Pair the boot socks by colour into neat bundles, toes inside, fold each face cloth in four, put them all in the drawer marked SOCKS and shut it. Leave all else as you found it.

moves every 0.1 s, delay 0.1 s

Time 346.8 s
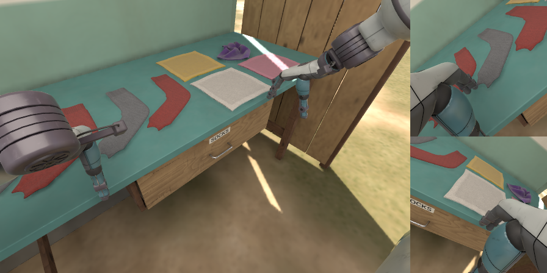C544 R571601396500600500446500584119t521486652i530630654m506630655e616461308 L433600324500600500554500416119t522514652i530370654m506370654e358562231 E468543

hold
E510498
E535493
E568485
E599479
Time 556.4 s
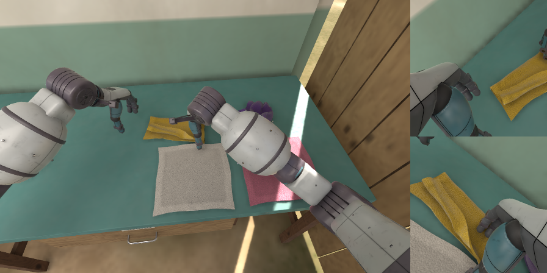C552 R489656372503599488481512597082t522507654i530608655m505609655e586632292 L425638378500600499478499402081t521492653i529391655m506391655e361608257 E494552

R491501499m501500500 L490500499500505500500
R493500499 L492501499501504500500
R495500500 L495500499
R497500500i501500501 L497500499500502500500
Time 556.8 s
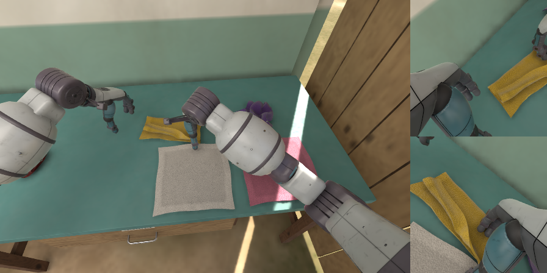C552 R486657372503599488481512597082t522507654i529609654m506609654e584632292 L422638378500600500472500404081t521492653i529391655m506391655e359607256 E494552

R498500500
hold
Ri500499500m499500500
hold
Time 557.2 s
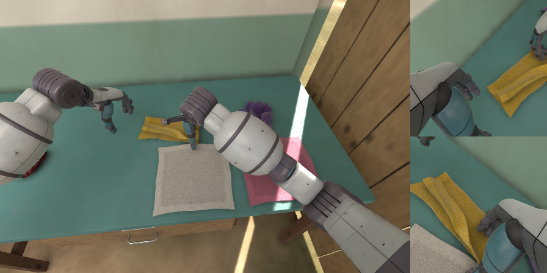C552 R485657372503599488481512597082t522507654i530609655m505609654e583632293 L421638378500600500470500405081t521492653i529391655m506391655e359606255 E494552

hold
R501499499
R501497497
R501496495500499500500
R500496494
R498498493
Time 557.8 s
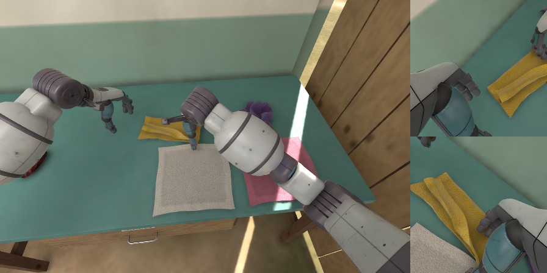C552 R486655370503599488480512597082t522507654i530609655m505609654e583632292 L421638378500600500470500405081t521492653i529391655m506391655e359606255 E494552

R496499493
R493500493
R491500494
R489500494
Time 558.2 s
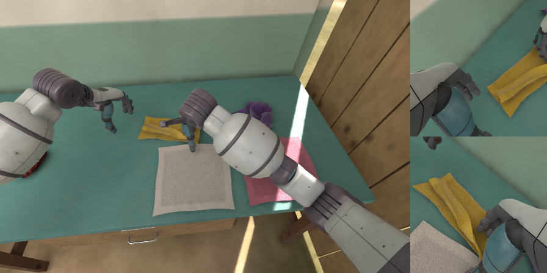C552 R484655367503599488480512597082t522507654i530609655m505609654e582633292 L421638378500600500470500405081t521492653i529391655m506391655e359606255 E494552

R489500494
R488500494
R489500495
R489500496
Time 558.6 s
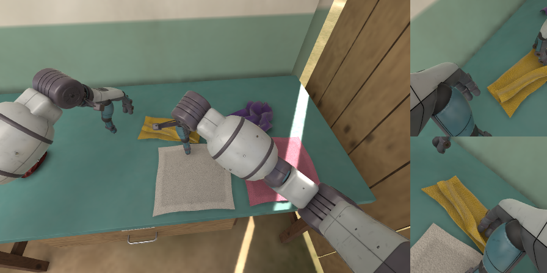C552 R479655365503599488480512597082t522507654i530609655m505609654e578634292 L421638378500600500470500405081t521492653i529391655m506391655e359606255 E494552

R490500497e495500503
R490500498
R490500498
R489500497
